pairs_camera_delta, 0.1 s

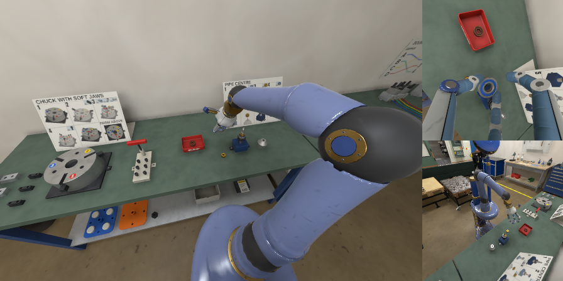R 44 -73 692, -19 27 95, 64 -70 32, 43, tips 0 -27 147, 31 18 146, -18 20 151. Base. Head -5 47. Camera 666, 0 -68 -73

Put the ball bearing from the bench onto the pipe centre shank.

position x=+51 y=-18 z=+9 rotation rx=+0.0 ry=+3.1 rz=+2.6 grip=-15 thumb thumb_x=+0 thumb_y=+13 thumb_z=-4 index index_x=+0 index_y=+0 index_z=+0 middle middle_x=+10 middle_y=-16 middle_z=-5
